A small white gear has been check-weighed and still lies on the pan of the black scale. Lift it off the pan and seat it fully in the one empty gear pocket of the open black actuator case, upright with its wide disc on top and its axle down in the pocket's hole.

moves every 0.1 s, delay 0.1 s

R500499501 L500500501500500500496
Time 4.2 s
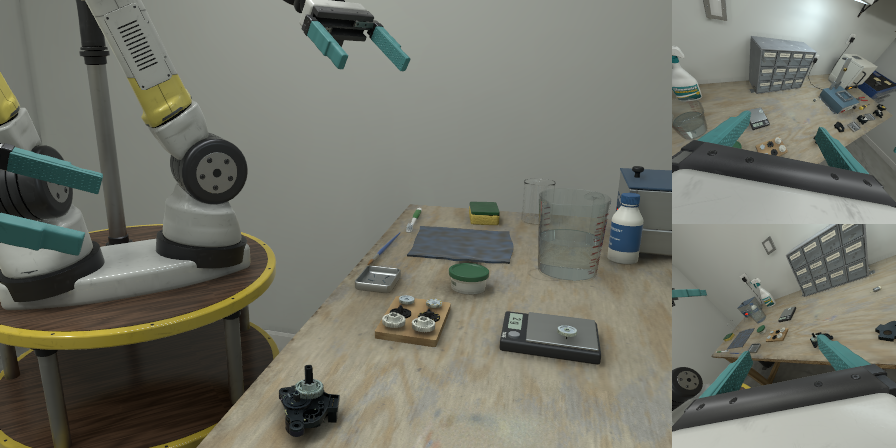C518 R432546406590536526516529406110e356467455 L514512488545551427417493444110e402468505

L507502497501500500500
L518506491502500501489
L530512484503499502500
L538518478504499502483
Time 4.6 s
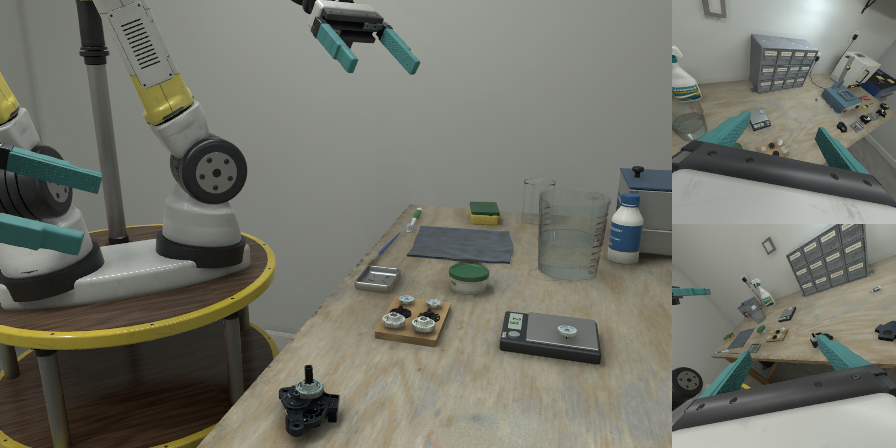C518 R432546406590536526516529406110e356467455 L521515484545554429418494444099e408466507

L539523474504499502500e535489506
L538527474504499502493e537491506
L534531474505499502500
L530535474505499502494
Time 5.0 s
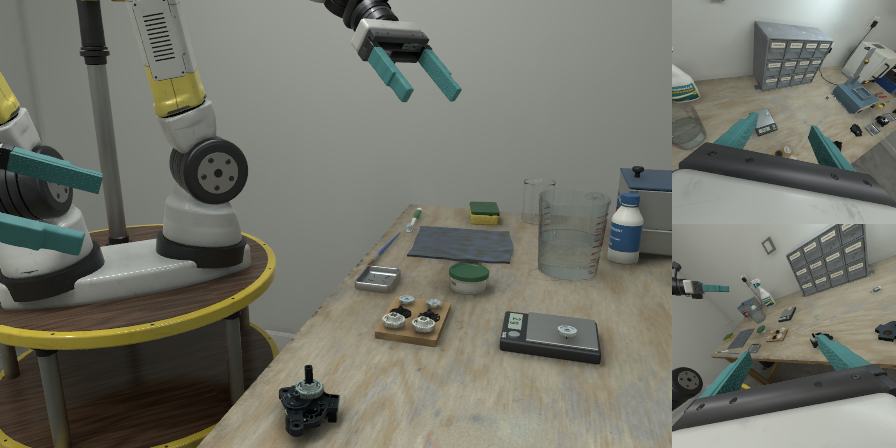C518 R432546406590536526516529406110e356467455 L538526472543561433418495443086e424461511

L527539475505499502500
L524541476504499502493
L522543477505498502500
L521545477505498502493
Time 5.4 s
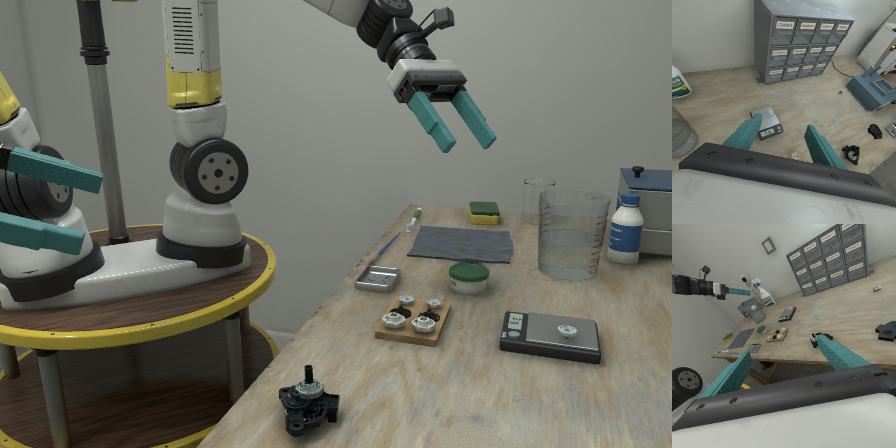C518 R432546406590536526516529406110e356467455 L549545460541567439419496441073e444460519

L520542477505499502500
L521537479505499502500
L522533479505499502492
L524529479504499501500
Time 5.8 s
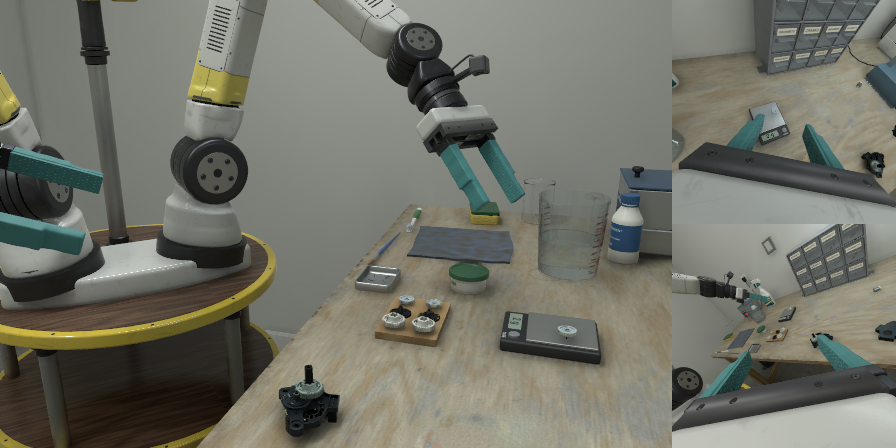C518 R432546406590536526516529406110e356467455 L558562451539574445420497440058e470465530

R499500501 L524527479504499501493
L525529479504499502500
L527532477505499502497
L526534478505499501500
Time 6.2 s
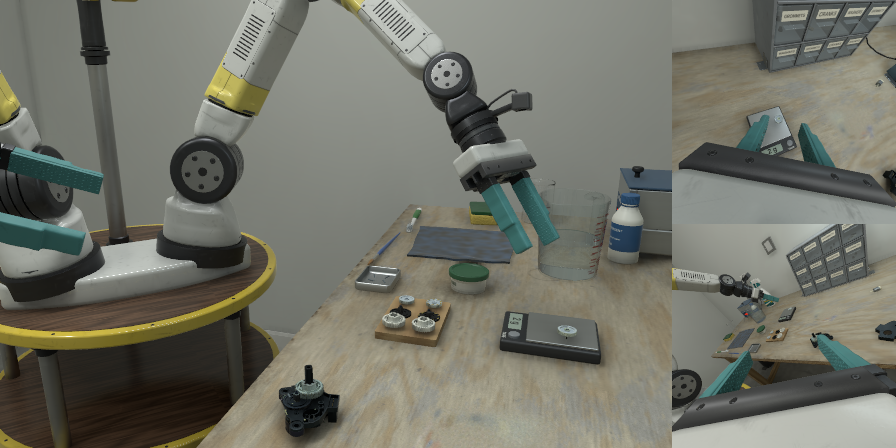C518 R432546406590536526516529406110e356467455 L570575440537578450421499439048e488473523

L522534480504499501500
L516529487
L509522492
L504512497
